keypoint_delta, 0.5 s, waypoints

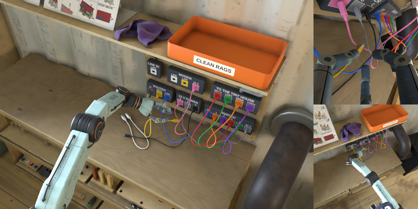R 50 1144 1103, 90 43 -8, 11 -39 -92, 29, tips 0 -22 147, 19 11 147, -20 11 147. Base. Camera 1298, 0 70 72, 100 0 0

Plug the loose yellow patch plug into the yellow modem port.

R539535502498502484497500495t500501500i500500500m500500500 B500500500
